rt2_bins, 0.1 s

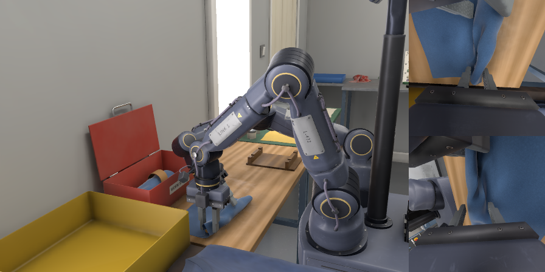R 380 166 33, -59 0 -81, 81 0 -59, 52. L 379 279 23, 0 0 -100, -100 0 0, 28. Camera -61 1112 560, 45 -85 -28, -89 -46 -4

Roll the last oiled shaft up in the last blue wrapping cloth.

0 130 128 130 128 128 128 131 128 128 128 128 128 128 191
